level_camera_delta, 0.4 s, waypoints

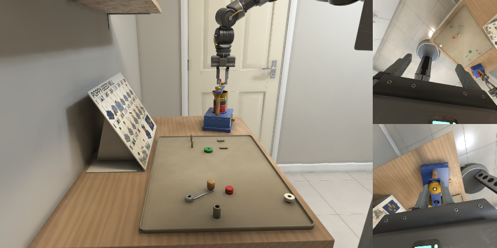R 171 208 1181, 0 100 0, 99 0 -12, 27. L 240 -156 424, 0 100 0, -51 0 86, 110. Base. Camera 1275, 0 34 94, 100 1 0

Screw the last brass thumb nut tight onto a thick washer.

R500500500500600500490 L500500500 B500500500
